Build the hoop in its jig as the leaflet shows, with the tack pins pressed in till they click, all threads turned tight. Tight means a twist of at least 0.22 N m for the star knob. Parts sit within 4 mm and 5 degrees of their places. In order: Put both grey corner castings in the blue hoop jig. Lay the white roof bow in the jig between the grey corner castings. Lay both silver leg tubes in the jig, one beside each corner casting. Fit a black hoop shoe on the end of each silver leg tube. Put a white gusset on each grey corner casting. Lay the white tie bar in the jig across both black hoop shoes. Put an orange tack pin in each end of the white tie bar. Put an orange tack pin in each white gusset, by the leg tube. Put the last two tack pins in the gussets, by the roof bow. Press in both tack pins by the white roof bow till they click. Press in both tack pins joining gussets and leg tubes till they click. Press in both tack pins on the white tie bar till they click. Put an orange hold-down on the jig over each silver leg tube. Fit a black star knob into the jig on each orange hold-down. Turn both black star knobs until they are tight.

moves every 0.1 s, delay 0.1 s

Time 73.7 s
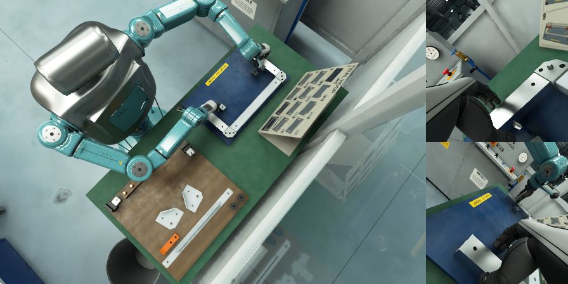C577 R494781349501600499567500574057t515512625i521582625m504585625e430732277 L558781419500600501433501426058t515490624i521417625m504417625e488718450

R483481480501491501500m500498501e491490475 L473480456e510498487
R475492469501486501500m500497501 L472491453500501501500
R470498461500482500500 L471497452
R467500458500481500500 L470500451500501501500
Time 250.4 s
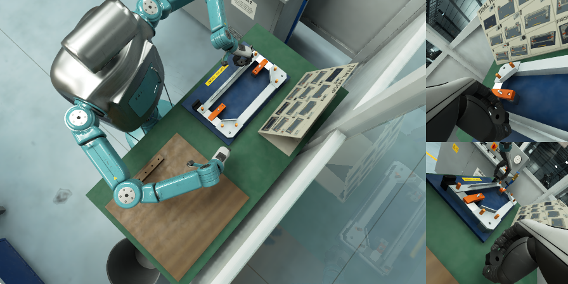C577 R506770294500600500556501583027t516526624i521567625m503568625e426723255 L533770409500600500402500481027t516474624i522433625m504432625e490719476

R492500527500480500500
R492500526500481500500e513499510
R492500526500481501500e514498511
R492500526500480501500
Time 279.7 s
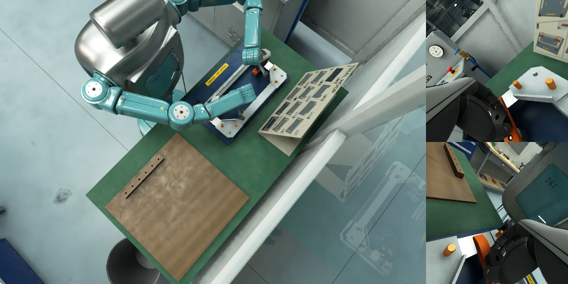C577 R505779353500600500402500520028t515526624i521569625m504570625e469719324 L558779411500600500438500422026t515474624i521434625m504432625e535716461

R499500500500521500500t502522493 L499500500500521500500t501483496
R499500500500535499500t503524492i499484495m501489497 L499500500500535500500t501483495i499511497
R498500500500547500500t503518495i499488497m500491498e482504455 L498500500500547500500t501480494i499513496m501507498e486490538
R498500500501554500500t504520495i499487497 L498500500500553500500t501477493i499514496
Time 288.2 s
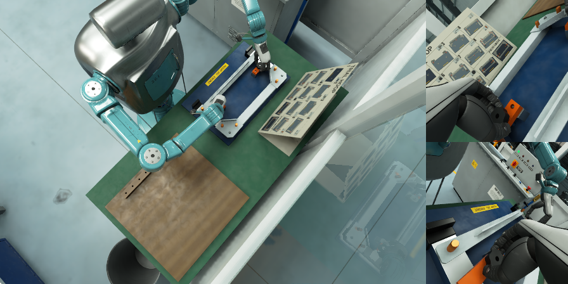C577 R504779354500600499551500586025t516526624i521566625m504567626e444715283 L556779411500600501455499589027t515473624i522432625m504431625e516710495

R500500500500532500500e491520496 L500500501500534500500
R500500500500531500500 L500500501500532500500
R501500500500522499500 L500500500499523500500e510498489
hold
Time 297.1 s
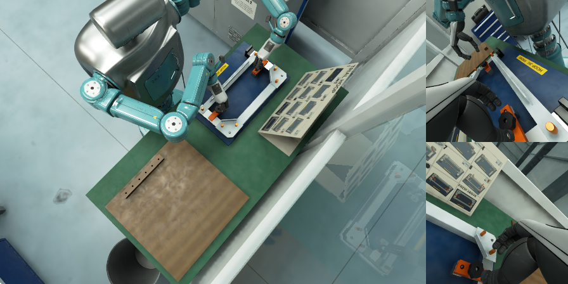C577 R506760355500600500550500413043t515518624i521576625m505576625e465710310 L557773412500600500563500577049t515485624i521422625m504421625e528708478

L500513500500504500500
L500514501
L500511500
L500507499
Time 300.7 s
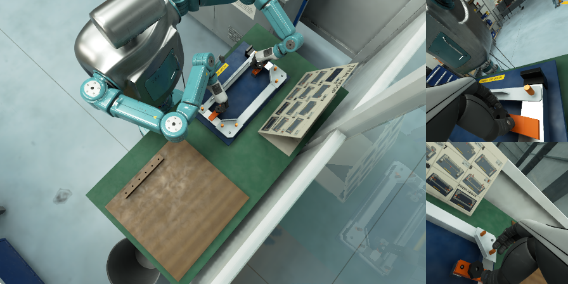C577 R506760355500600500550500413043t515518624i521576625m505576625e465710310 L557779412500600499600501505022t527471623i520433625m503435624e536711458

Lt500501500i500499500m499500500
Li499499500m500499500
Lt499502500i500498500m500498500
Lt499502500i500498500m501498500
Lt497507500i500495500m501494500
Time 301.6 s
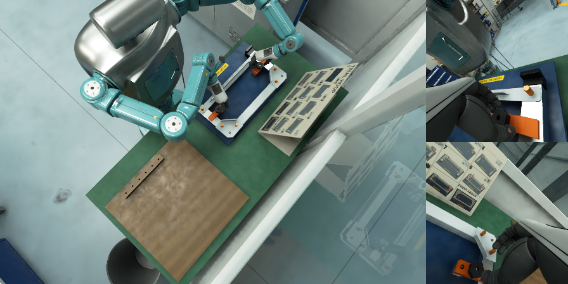C577 R506760355500600500550500413043t515518624i521576625m505576625e465710310 L557779412500600500600500504042t520481624i521424625m504424625e536710458

L500492500
L500483500t498500500
L500469500e499486505
L500459500e499481505
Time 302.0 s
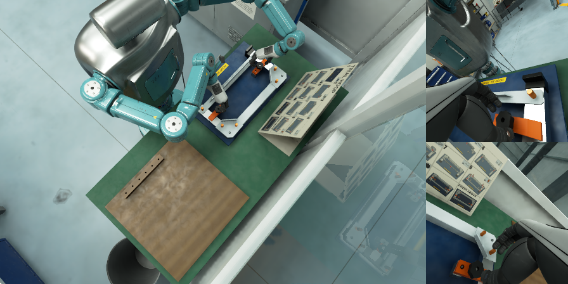C577 R506760355500600500550500413043t515518624i521576625m505576625e465710310 L557774412500600500600500504043t516482624i521424625m504424625e536709458

L500464500e499484503
L500476500
L500488500
hold
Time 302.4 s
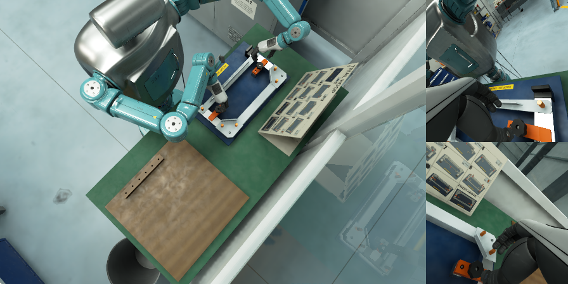C577 R506760355500600500550500413043t515518624i521576625m505576625e465710310 L557760412500600500600500504043t516482624i521424625m504424625e536703460

hold
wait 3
L500501500
hold
hold
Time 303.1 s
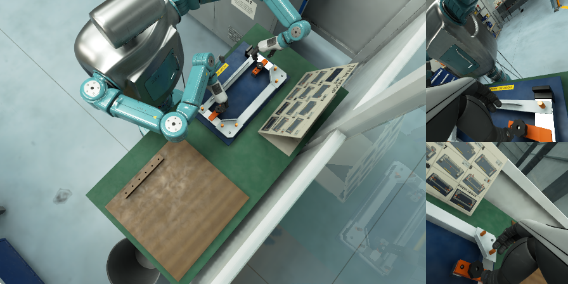C577 R506760355500600500550500413043t515518624i521576625m505576625e465710310 L557760412500600500600500504043t516482624i521424625m504424625e536703460

hold
hold
hold
hold
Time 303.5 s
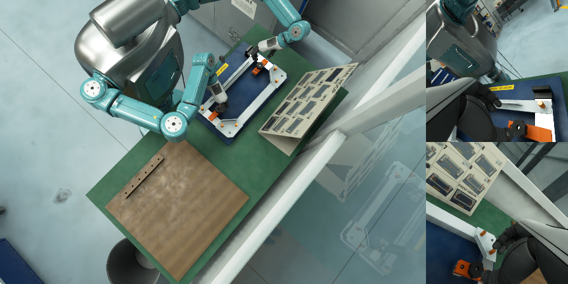C577 R506760355500600500550500413043t515518624i521576625m505576625e465710310 L557760412500600500600500504043t516482624i521424625m504424625e536703460

hold
hold
hold
hold
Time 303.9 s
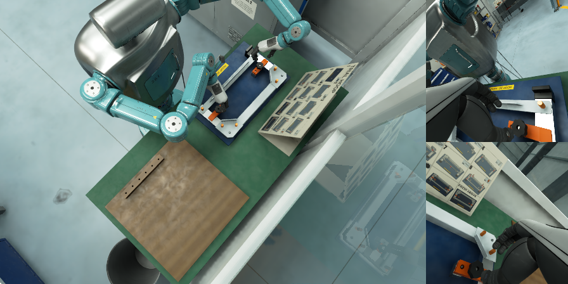C577 R506760355500600500550500413043t515518624i521576625m505576625e465710310 L557760412500600500600500504043t516482624i521424625m504424625e536703460

done
